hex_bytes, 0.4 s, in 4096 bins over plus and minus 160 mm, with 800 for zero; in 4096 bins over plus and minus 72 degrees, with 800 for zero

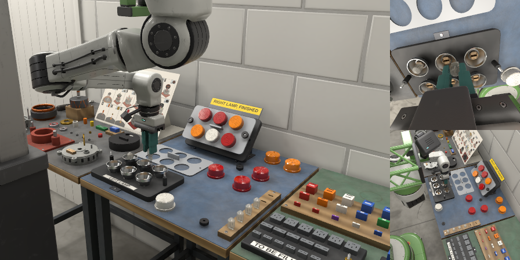R -141 508 1191, 0 100 0, 78 0 -62, 18. Base. Camera 613, 1 35 94, 100 -2 0

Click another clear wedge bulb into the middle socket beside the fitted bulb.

7C67027F9800800800FFF800800800
